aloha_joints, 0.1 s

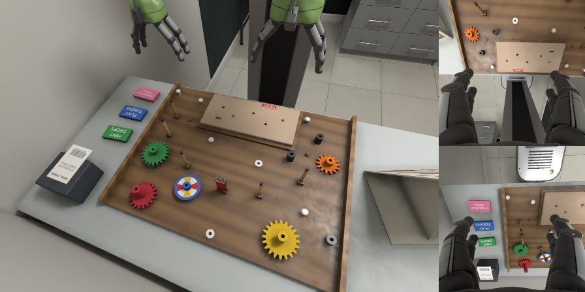R joints 17 -43 72 86 65 -154 -42, 357 -282 224, 0 0 -100, 0 100 0, 126, tips 18 -74 147, 18 74 147, -18 74 147, -18 -74 147. L joints -21 -45 90 70 113 156 -136, 376 82 269, 0 0 -100, 0 -100 0, 126, tips 18 74 147, 18 -74 147, -18 -74 147, -18 74 147. Torso joints 845. Base. Camera 838 122 596, -48 -26 -84, -35 93 -9
[-0.373, -0.779, 1.576, 1.226, 1.971, 2.725, -2.368, 1.00, 0.018, 0.074, 0.147, 0.018, -0.074, 0.147, -0.018, -0.074, 0.147, -0.018, 0.074, 0.147, 0.296, -0.755, 1.256, 1.507, 1.131, -2.681, -0.736, 1.00, 0.018, -0.074, 0.147, 0.018, 0.074, 0.147, -0.018, 0.074, 0.147, -0.018, -0.074, 0.147, 0.845, 0.000, 0.000, 0.000]

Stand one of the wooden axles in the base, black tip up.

[-0.376, -0.743, 1.566, 1.194, 1.972, 2.723, -2.364, 1.00, 0.018, 0.074, 0.147, 0.018, -0.074, 0.147, -0.018, -0.074, 0.147, -0.018, 0.074, 0.147, 0.300, -0.724, 1.246, 1.480, 1.130, -2.678, -0.741, 1.00, 0.018, -0.074, 0.147, 0.018, 0.074, 0.147, -0.018, 0.074, 0.147, -0.018, -0.074, 0.147, 0.845, -0.001, 0.000, 0.000]
